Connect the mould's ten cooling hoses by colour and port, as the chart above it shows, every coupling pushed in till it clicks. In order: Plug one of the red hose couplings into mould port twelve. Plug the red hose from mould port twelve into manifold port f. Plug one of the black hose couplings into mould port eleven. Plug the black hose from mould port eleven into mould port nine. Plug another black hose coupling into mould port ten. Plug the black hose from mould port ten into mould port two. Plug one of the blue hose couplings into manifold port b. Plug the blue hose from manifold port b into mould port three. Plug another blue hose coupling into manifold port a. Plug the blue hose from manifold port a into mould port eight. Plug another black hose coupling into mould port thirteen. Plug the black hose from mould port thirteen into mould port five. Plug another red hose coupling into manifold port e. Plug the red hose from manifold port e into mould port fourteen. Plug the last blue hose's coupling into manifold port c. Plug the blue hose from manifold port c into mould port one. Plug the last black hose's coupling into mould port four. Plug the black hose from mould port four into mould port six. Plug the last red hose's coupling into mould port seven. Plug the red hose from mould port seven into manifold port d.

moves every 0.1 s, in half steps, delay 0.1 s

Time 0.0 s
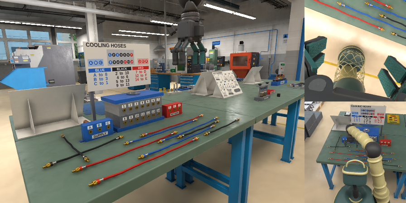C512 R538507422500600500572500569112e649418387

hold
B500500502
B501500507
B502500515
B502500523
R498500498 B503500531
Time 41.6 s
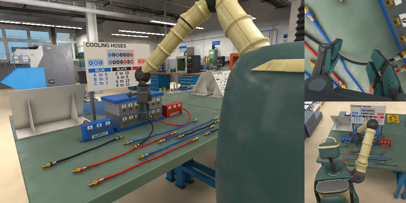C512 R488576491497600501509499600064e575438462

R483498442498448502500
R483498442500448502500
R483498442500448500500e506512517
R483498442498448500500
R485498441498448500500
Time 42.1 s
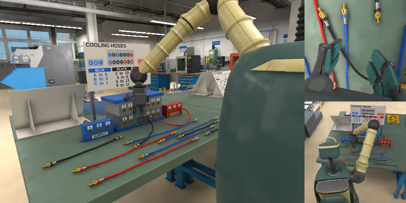C512 R483576475497600499461499592064e576440465

R485498443500448500500
R483496442500448500500
R483498442498450500500
R486500449498454500500
R489500457498462500500
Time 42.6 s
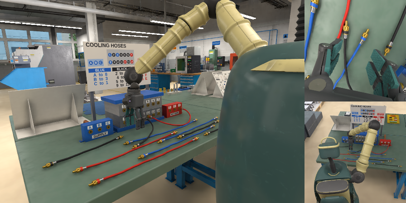C512 R479576460498600498423500564064e575443469

R493498473500478500500
hold
hold
R500500502498500500500
R500500500
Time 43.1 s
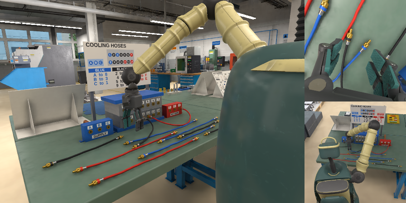C512 R478575456498600497415500552064e574445470

hold
hold
hold
R506514501500500500462
R514530502502500500500
R521544505e489508507
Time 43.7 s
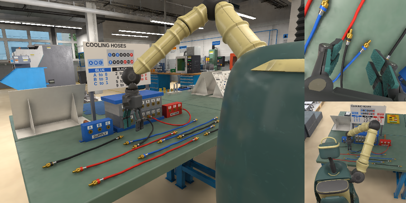C512 R479576456498600497415500552059e574445470

R521550505502500500500e487512508
R521552505502500500500e482512504
R521552503504500498500e478510501
R512544501e476510501
R504536500e476510501
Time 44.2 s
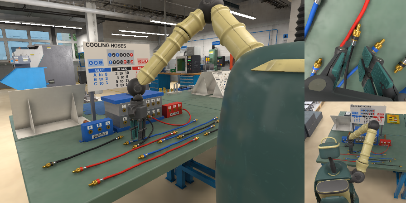C512 R484590457499600499415500552026e569448472

R500526500e480508500
R500518500
R500510500
R500510500500500500475
hold
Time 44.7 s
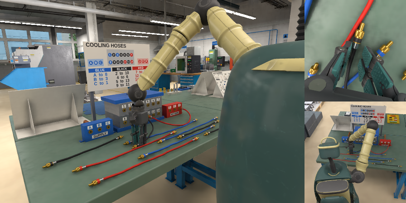C512 R485595457500600499415500552025e566450472

hold
hold
hold
hold
hold
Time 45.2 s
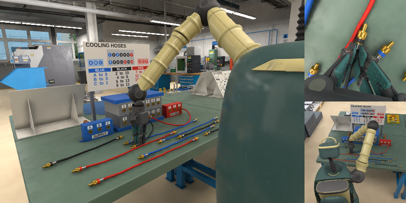C512 R485595457500600498415501552010e567450473

hold
R497492510504510501500
R496474519504520501500
R497464523502534500500
R499466524500546500500
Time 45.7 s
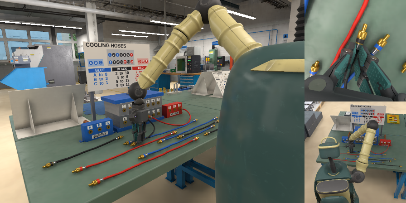C512 R484592460499600499420500560010e567448471

R500474530500554500500
R500480532500554500500
R500484534500554500500
R500488536500554500500e498488486
R501490538500554500500e496490486
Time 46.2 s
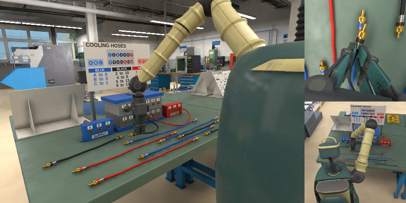C512 R485586469499600500463500593010e569442464

R501492538500554500500
R500490536500554500500
R500490536502554500500
R501490538502554500500
R501490538500554500500
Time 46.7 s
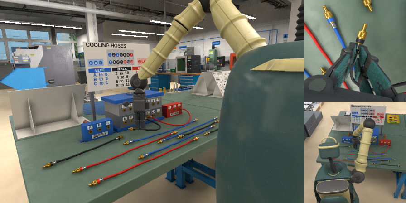C512 R485584478498600500508500600010e567439460

R503492538500554502500
R501492538502554502500
R498492536502554500500
R496496537500554500500
R493502539500552500500
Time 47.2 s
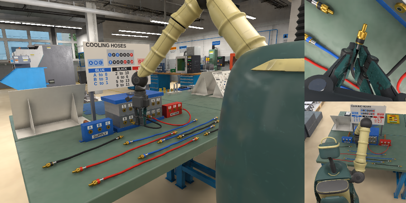C512 R485582489498600502556500583010e562437454

R489508538500546500500
R484512530502528500500
R485514522
R492510513
hold
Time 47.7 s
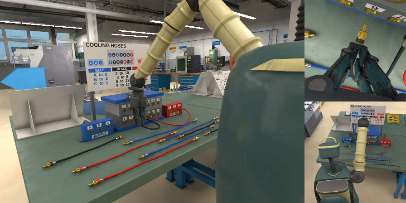C512 R481585497499600502576499565010e553440453

R500498500
hold
hold
R493500509498500500500e504508516
R488500518e502512520
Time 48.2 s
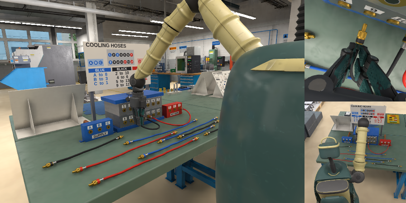C512 R481585497499600502576499565010e553440453

R488500518e498512514
R491502509
R493498505
R495498505
hold
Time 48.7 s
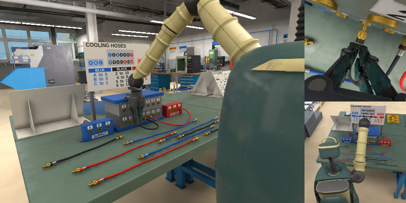C512 R478585501499600501576500565010e553443456

hold
hold
R497498504
R493498507
R489500511
R488500514
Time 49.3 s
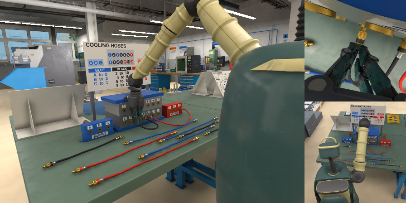C512 R478585502499600501576500565010e552444457

R484500516
R482500520
hold
hold
R493500507
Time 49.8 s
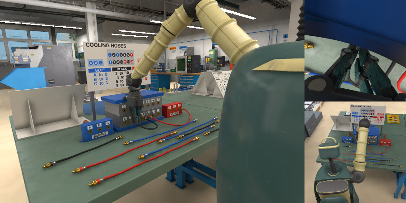C512 R477585503500600500576500565010e551445458

R498500500
R500500498
hold
hold
R498498500500500502514
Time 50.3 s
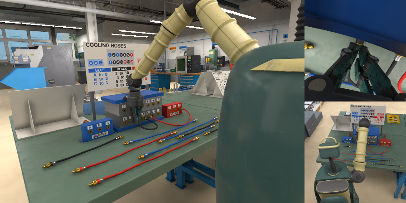C512 R477585503499600501576500565010e552444457

R498498500500500502512
hold
R502500498
R501490494
R502468486
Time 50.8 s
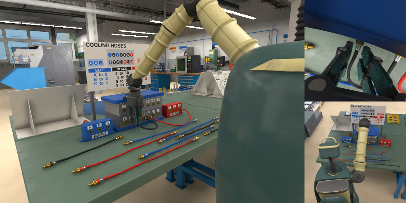C512 R477584503498600501576500565022e552444457

R495458474502510500540
R481466462502532500540
R466482454500548498539
R458494455500554500500
R460502455500556500500
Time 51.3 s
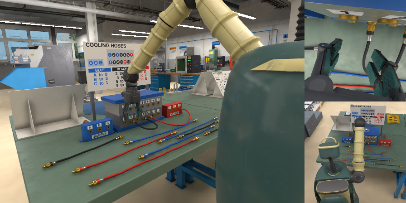C512 R471577493499600503592500539064e545438442

R462506454500556500500
R460510455500554500500e444508442
R460516455500554500500e444512442
R462518456500556500500e444516438
R462518456500556500500
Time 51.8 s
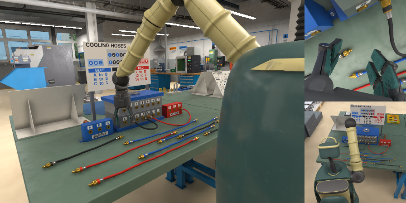C512 R462580482501600503600500493064e533440428

R460516455500554500500
R460516455500554500500e452520441
R465516458500552500500e467516464
R469514462500548500500e482512488
R477510475500534500500e494506499
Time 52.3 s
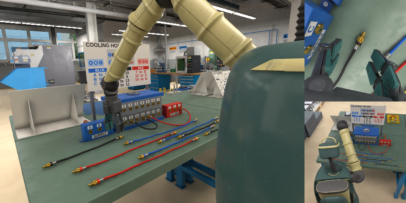C512 R452585470502600503584499445064e520445413

R488504487e498502502
R498500496500504502500e502498502
Re502498502
R500500500500500500500
R500508500500500500462
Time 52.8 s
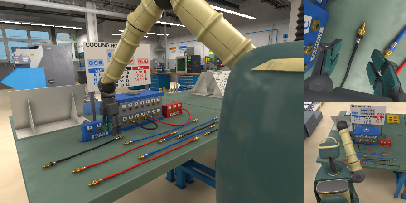C512 R450586468502600503577500436064e519446413

R502526502500502500500
R504538503500504500500
R502544502
R500536500500502500500
R502526500
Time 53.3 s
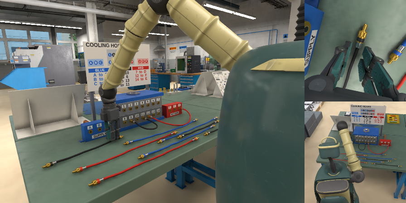C512 R450595468503600502575500434026e515451415

R502514500
R500506500
R500502498500500500490
R500502500500500500490
R500502500502500500478
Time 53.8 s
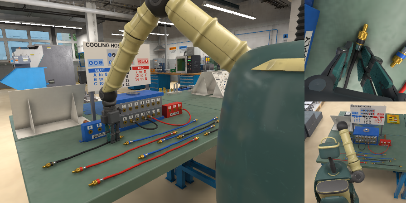C512 R450596468502600502575500434016e514452416

hold
hold
hold
hold
hold
R507480505
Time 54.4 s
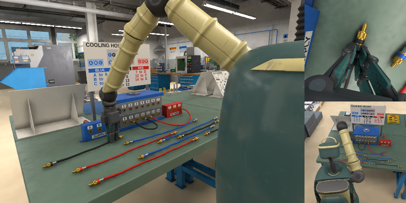C512 R450596469502600503575500434009e514452416

R516460512500496500500
R527448523500482500500
R538452530500464500500
R545460535500454498500e563464553
R549468536500450498500e566468558
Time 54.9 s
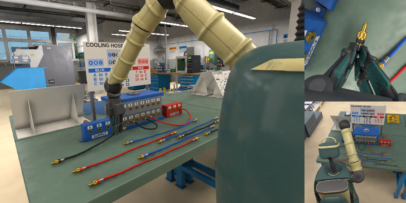C512 R456586474501600504586501449009e522445418

R551472538500448500500e565472556
R551474538500448500500
R553478538500448498500
R553482540500448498500
R553484540500448500500
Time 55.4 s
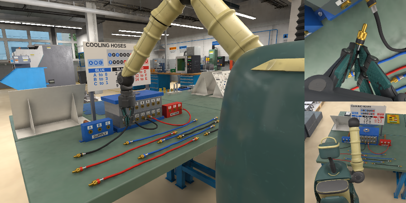C512 R470579484500600504600500495009e540437434

R556488541500448500500
R556492541500450500500
R556496541500450500500
R554502542502448500500
R548508542502450498500e564514561
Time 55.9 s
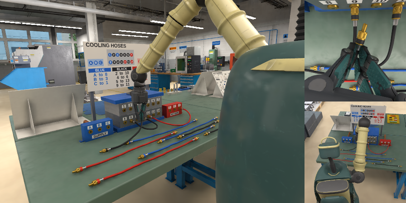C512 R485577496498600503591501542009e559435450

R529524541500460498500e540526560
R509538539500472500500e510534551
R494538529500486500500e490530533
R488528516e484522518
R493512505502500500500e487510508
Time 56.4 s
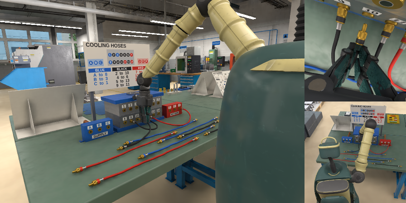C512 R489585505498600502576500565009e567442464

Re496502500
hold
hold
R496500502
R493500507498500498500
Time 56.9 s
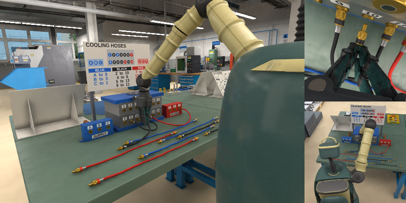C512 R489586506498600503576500565009e566443465

R491500507
R493500509
R493500509
R489498511
R488500514
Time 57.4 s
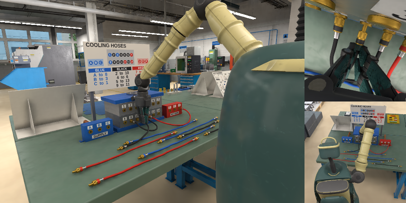C512 R486586508499600502576500565009e564446467

R486500514
R486500516
R482500520
R484500514
R487500512
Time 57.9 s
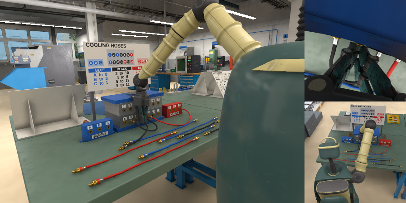C512 R485586510500600500576500565010e563447468

R493500505
R498500498
R500500498
hold
hold
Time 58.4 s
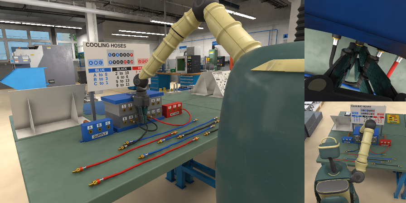C512 R485586510499600502576500565009e563447467

R500498498500498502514
R500498498500498502512
hold
R500500500500500500500
R501488496
R503468490
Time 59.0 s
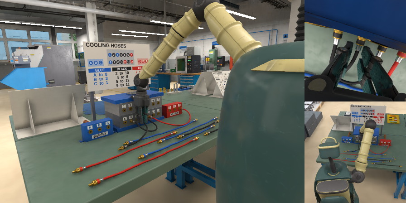C512 R485586510499600502576500565021e564446467

R503456475500490500500
R499460460500472500500
R492474451500458500540
R485488445500450500540e521496505
R483496444500448500540e515502510
